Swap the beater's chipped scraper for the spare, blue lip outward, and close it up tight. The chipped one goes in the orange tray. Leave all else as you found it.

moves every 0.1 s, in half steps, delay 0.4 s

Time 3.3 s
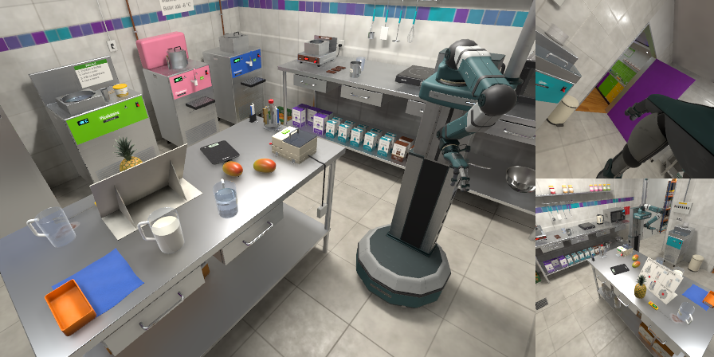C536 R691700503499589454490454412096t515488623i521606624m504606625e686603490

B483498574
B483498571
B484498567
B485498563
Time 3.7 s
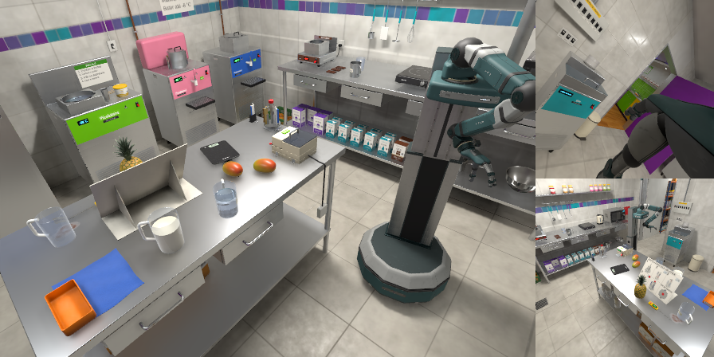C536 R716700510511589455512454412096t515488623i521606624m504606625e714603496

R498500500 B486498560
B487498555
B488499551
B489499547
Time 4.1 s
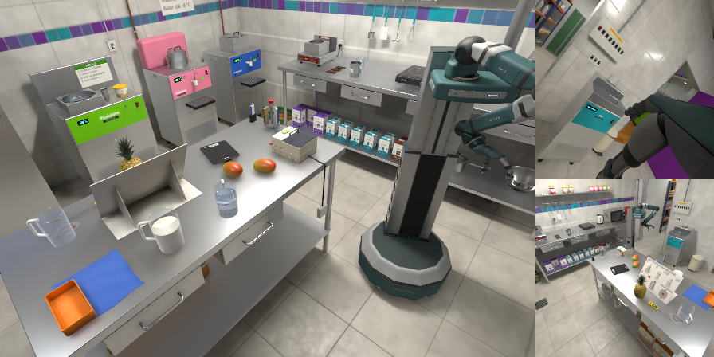C536 R739700523521589459532454417096t515488623i521606624m504606625e742603510

B490499543
B491499538
B493499532
B494499527
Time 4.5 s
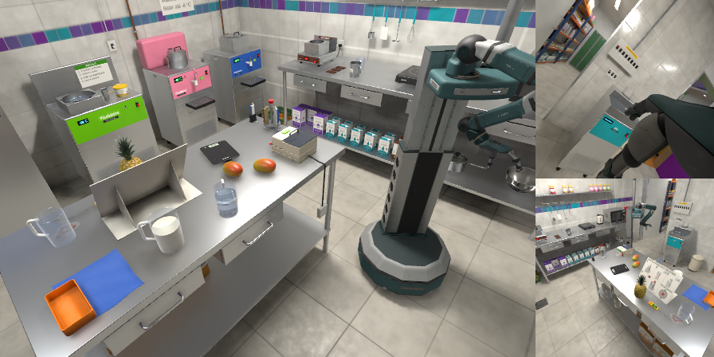C536 R750700533527589462544454423096t515488623i521606624m504606625e754603519

B495499522
B497499516
R498500500 B498499510
R498500498 B499499506
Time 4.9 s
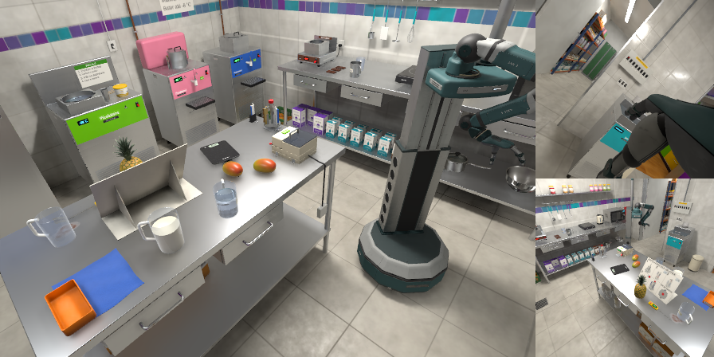C536 R759700542531589465553454429096t515488623i521606624m504606625e763603529

R498500498500500500500 B497499505
B491499508
B482499512
B474499513
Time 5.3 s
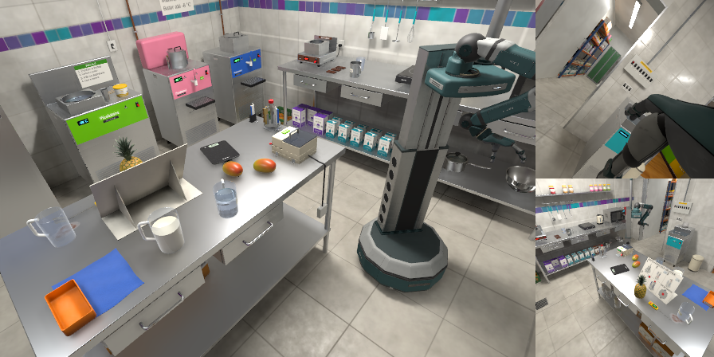C536 R762700546533589467556454431096t515488623i521606624m504606625e767603533

B467499515
B461499520
R500500502 B454499525
B448499529
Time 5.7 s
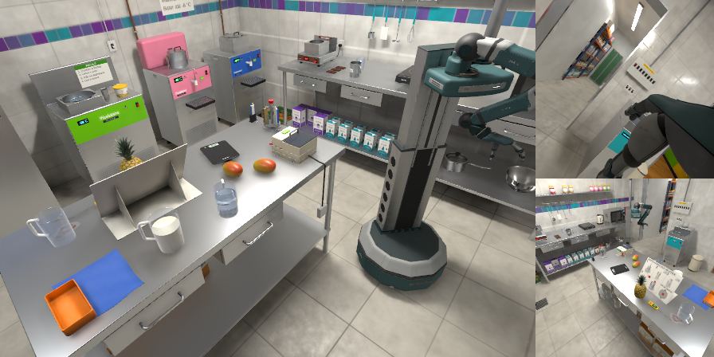C536 R763700551534589468558454433096t515488623i521606624m504606625e769603539

R499498504 B443499534
B439498539
B435498542
R500500500 B432498544
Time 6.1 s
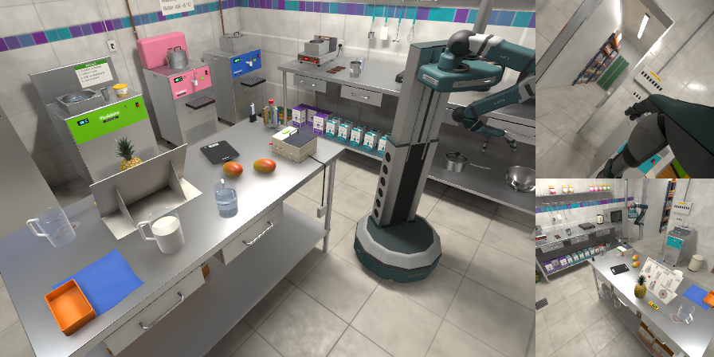C536 R766700576537589472564454439096t515488623i521606624m504606625e773603568

B430498546
B428498549
B428498550
B429498551
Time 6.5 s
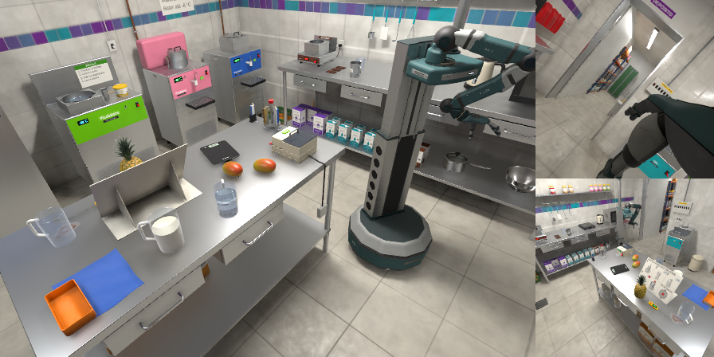C536 R765700610540589477572454448096t515488623i521606624m504606625e774603604

B430498551
B431497550
B434498548
B438498544
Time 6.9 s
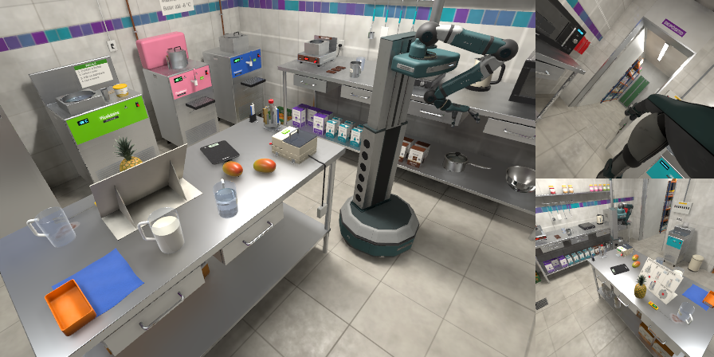C536 R761700644543589482578454458096t515488623i521606624m504606625e770603635

B443498542
B448498539
B453499534
B460499529
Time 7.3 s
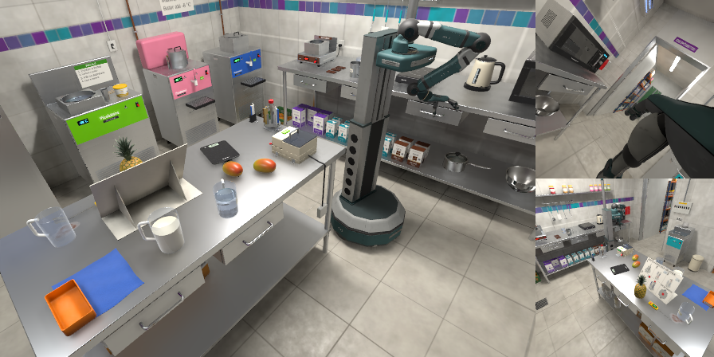C536 R750699681545589488583454470096t515488623i521606624m504606625e761603673

B466499525
B474499519
B481500513
B489500508
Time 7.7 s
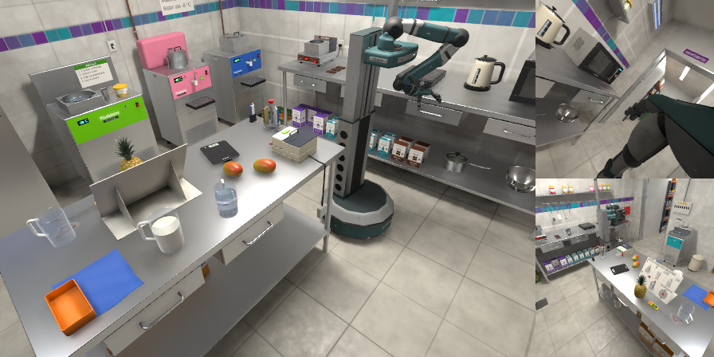C536 R738699708546589494586454480096t515488623i521606624m504606625e750603701

B495500504
B495500502
R500500498 B489500502
B482500502
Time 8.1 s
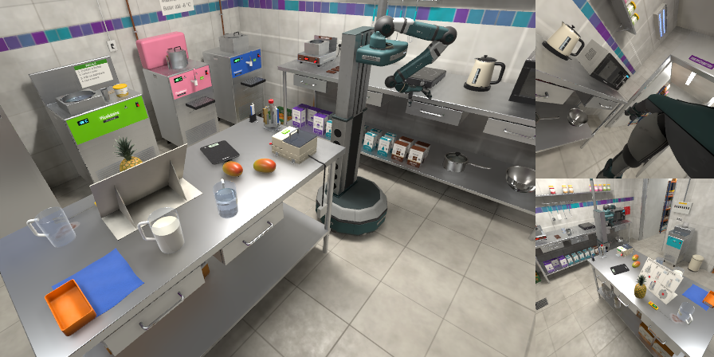C536 R731699722546588496587454485096t515488623i521606624m504606625e743603716

B474500501
B467500500
B460500500
B454500500
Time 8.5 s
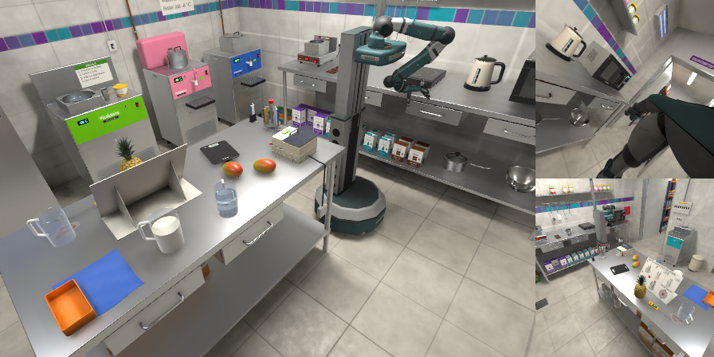C536 R729700723546589497587454485096t515488623i521606624m504606625e741603718

B449500500
B444500501
R500500500 B440500502
B435500502
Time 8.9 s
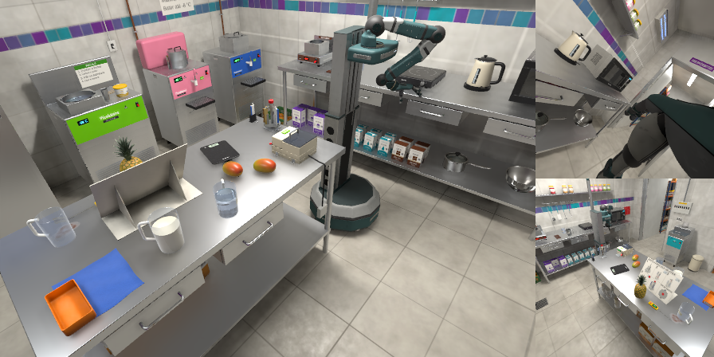C536 R719700733546589497588454486096t515488623i521606624m504606625e731603728

B432500502
B430500502
B428500502
B427500502
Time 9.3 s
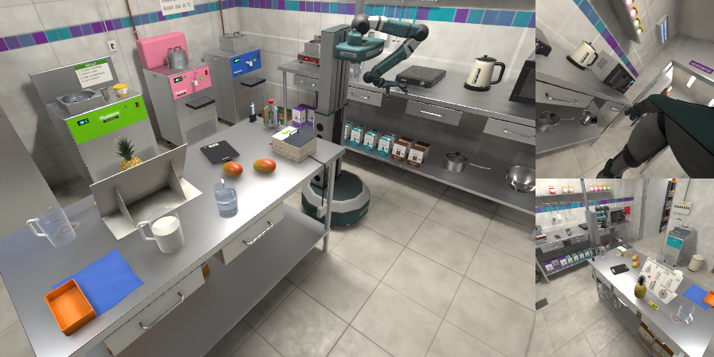C536 R702700750546589497588454486096t515488623i521606624m504606625e714603744

B427500503
B428500503
B429500502
B431500502
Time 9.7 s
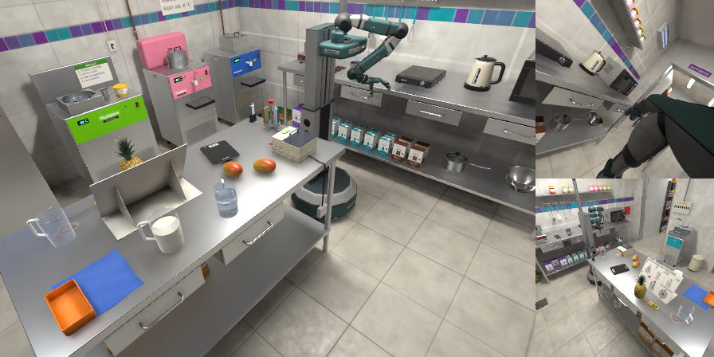C536 R677700774546589497588454486096t515488623i521606624m504606625e686603771

B435500502
B438499502
B442499502
B446500500
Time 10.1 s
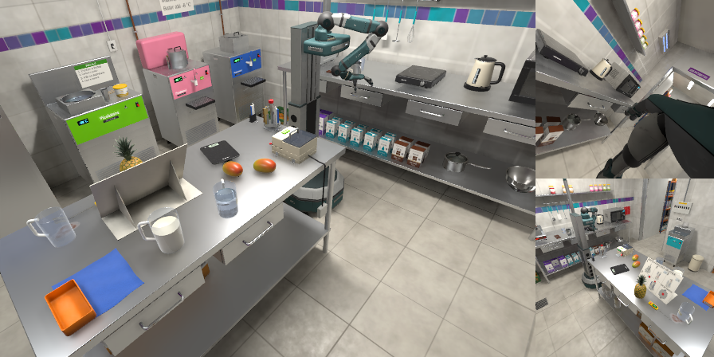C536 R654699795546589498588454487096t515488623i521606624m504606625e664603792

B452500499
B458500501
B464500502
B470500501
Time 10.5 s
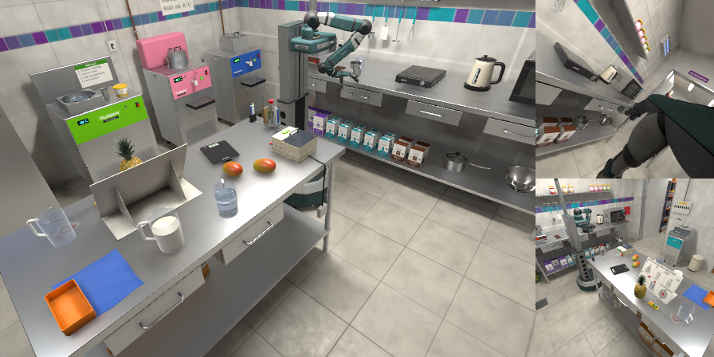C536 R635699814546589498588454488096t515488623i521606624m504606625e645603810

B478500501
B485500500
B493500500
hold
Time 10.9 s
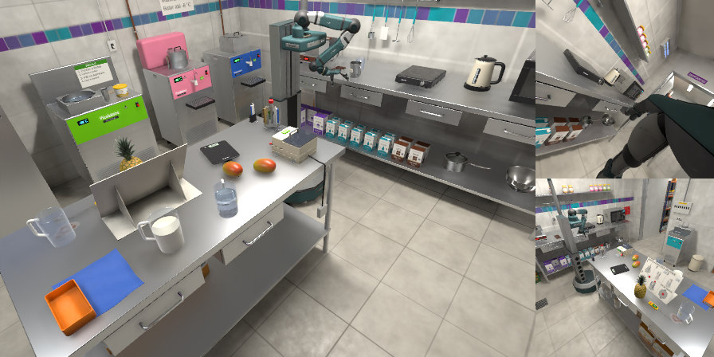C536 R623699824546589498588454488096t515488623i521606624m504606625e636603819

hold
hold
hold
hold
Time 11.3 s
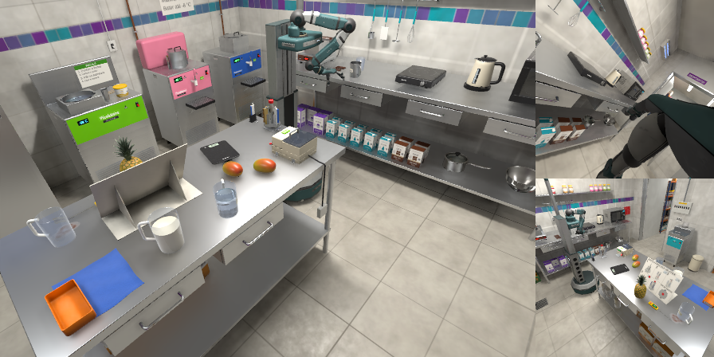C536 R618699829547588498588454488096t515488623i521606624m504606625e630603823

hold
hold
Rm500498500
Ri498500500m500481499
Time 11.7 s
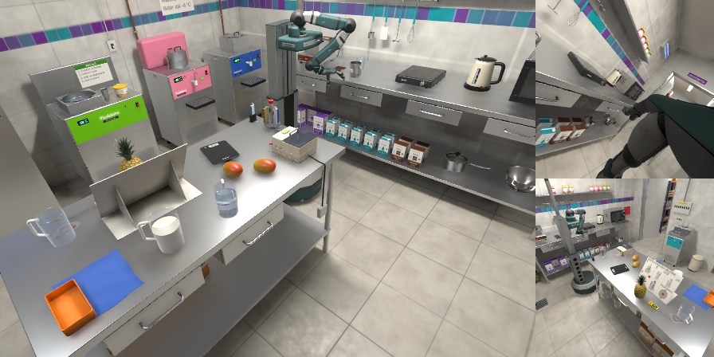C536 R618699829546589498588454488096t515488623i521606624m504606625e631603823

Ri496500500m500456485
Ri495500500m501444462
Ri496500500m502456456
Rm502480467
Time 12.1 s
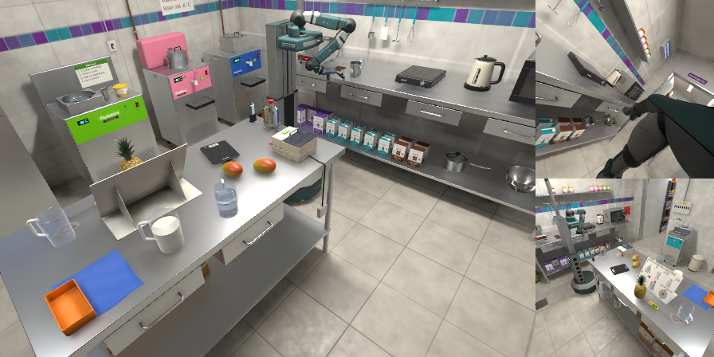C536 R618699829546589498588454488096t515488623i521606624m504605625e631603823

Rm501495485
Rm501498493
Rt500501501i500498501m500500495
R502498486502508500500t500511501i500483501
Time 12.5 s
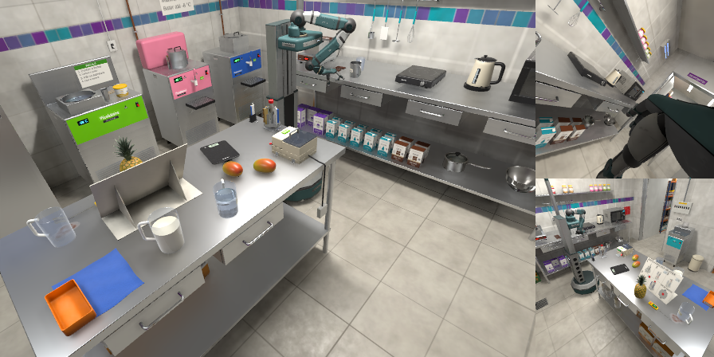C536 R618699829546589498588454488074t515488623i517605624m505549593e631603823

R503496462506518501500t500512501i500484501
R504496436508530501500t500513501i500487500
R507494416510538501500t500509501i500489500
R506492404512542502500i500487500
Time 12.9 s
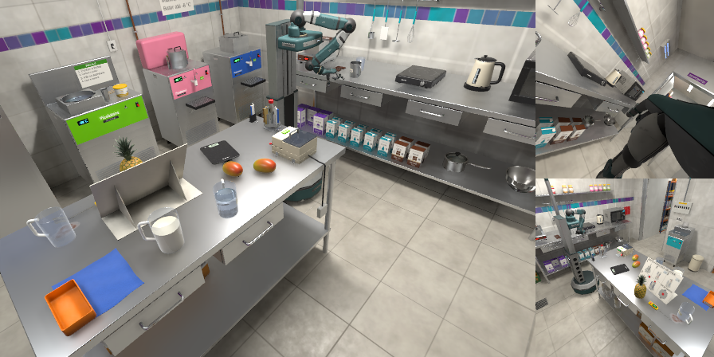C536 R618699829546589498588454488072t515488623i516605624m506543576e631603823

R501492397512544502500t500503498i500488500
R493490392512546500500t500507499i500495500
R488488392512544498500t500510500i500497500
R479488393510544497500t500511500
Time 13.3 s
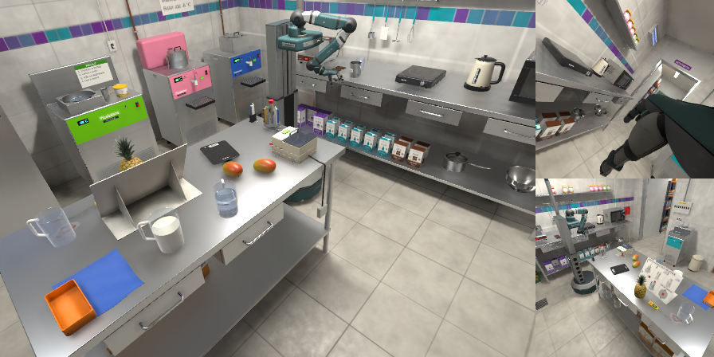C536 R619699816545589494584456468048t515503626i516587625m506544574e628599809

R471488396510544497500t500503500i500495499
R462488398510542497500t501517498i502480496m500500497
R454486399510542497500t500503500i500501500m500499500
R448486405509540495500t500506499i500499500
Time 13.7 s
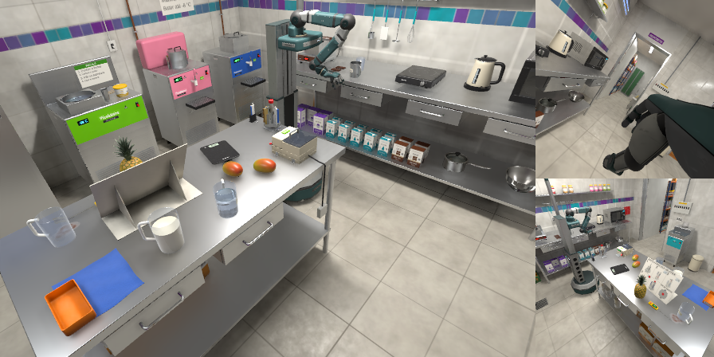C536 R618697794543590489568460439036t515509624i516576625m506544574e619590787

R441484408509540495500t499496501i498511502m500500502
R434484413509540495500
R428484418509540495500
R423484424507538493500t500499500i500502500
